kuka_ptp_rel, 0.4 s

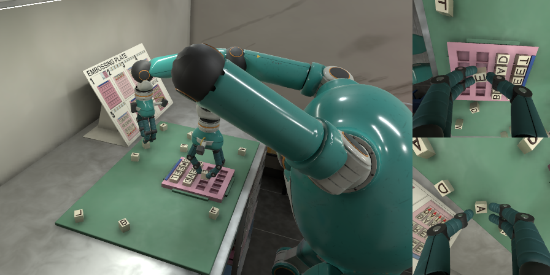R joints 121 24 -103 39 118 -81 -105, 648 -44 60, 0 0 -100, -78 63 0, 27, tips 0 -23 145, 12 21 147, -12 21 147. L joints 143 54 -115 124 -70 57 85, 384 81 70, 1 0 -100, 100 1 1, 16, tips 0 17 145, 12 -15 145, -12 -18 147. Torso joints 420. Base. Camera 160 813 635, 25 -82 -51, -94 -33 6

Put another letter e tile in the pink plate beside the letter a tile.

R: PTP_REL {A1 -1.37, A2 -0.56, A3 0.26, A4 -0.27, A5 -0.76, A6 0.99, A7 -0.41}
R: GRIP(32.7)
R: SET_thumb({thumb_x 0.0, thumb_y -3.0, thumb_z 0.1})
R: SET_index({index_x 0.0, index_y 2.4, index_z 0.0})
R: SET_middle({middle_x 0.0, middle_y 2.4, middle_z 0.0})
L: PTP_REL {A1 -2.58, A2 2.29, A3 1.40, A4 -0.90, A5 1.24, A6 -0.16, A7 -8.22}
L: GRIP(1.2)
